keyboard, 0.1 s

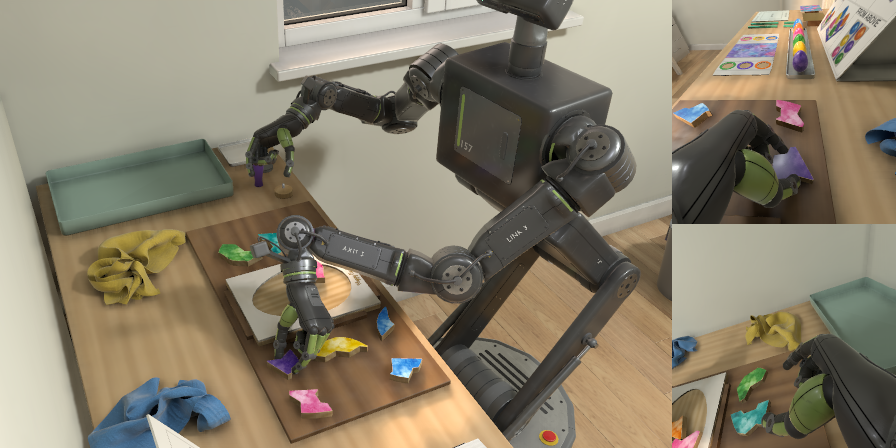R -141 814 1341, -1 61 -79, -100 0 1, 41, tips 15 9 124, 15 85 125, 7 44 74, -10 40 66, -21 39 60. L -79 926 889, -38 84 -39, -71 0 70, 15, tips 15 -25 124, 15 -67 125, 6 -44 70, -10 -40 62, -21 -40 56. Base. Camera 953, 0 58 81, 100 0 0

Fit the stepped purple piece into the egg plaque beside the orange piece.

R> x1 L> x15 middle 0 0 -2 ring 0 0 -2 little 0 0 -2
